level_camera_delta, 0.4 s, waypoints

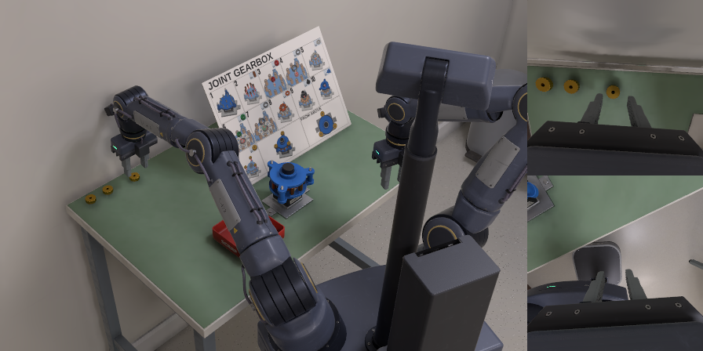R 309 1149 1295, 0 100 0, 91 0 42, 35. L -338 1235 1447, -8 99 10, 74 0 67, 42. Base. Camera 1282, 0 66 75, 100 0 0

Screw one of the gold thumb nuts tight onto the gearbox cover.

R500500500500500500500 L491510503501498501500 B500500500
